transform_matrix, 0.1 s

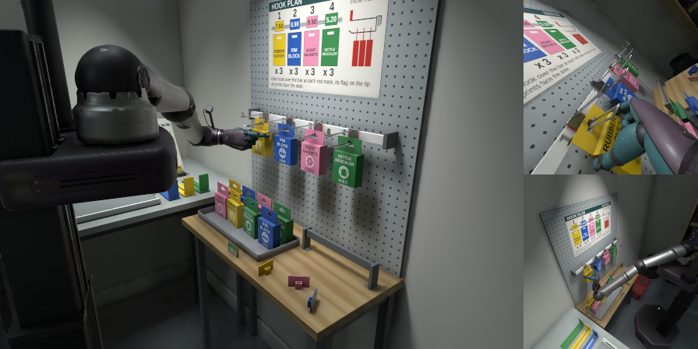R 532 541 348, 98 20 -5, 20 -98 0, 57, tips 14 -2 125, 15 94 126, 7 45 62, -10 43 56, -22 42 51. Base. Camera 84 -668 606, 34 89 -31, 93 -35 0
matrix: 0.049 0.200 0.979 0.532 0.006 -0.980 0.200 0.541 0.999 -0.004 -0.050 0.348; gripper: 0.057; thumb: 0.014 -0.002 0.125; index: 0.015 0.094 0.126; middle: 0.007 0.045 0.062; ring: -0.010 0.043 0.056; little: -0.022 0.042 0.051
base: 0.000 0.000 0.000

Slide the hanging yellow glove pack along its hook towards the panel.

matrix: 0.050 0.201 0.978 0.535 0.004 -0.980 0.201 0.542 0.999 -0.006 -0.050 0.348; gripper: 0.042; thumb: 0.015 0.006 0.127; index: 0.015 0.087 0.128; middle: 0.007 0.044 0.063; little: -0.021 0.041 0.051
